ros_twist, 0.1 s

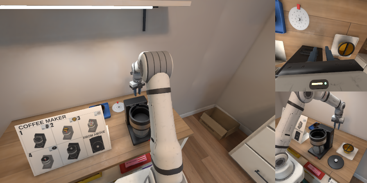R 636 -75 190, 0 1 -100, 28 -96 -1, 28. Base. Camera 6 124 731, 75 -24 -62, -30 -95 0

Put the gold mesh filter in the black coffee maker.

twist: {linear: {x: -0.046, y: -0.227, z: -0.035}, angular: {x: -0.02, y: 0.02, z: -0.23}}
gripper: {position: 0.028}
cmd_vel: {linear: {x: 0.000, y: 0.000}, angular: {z: 0.00}}
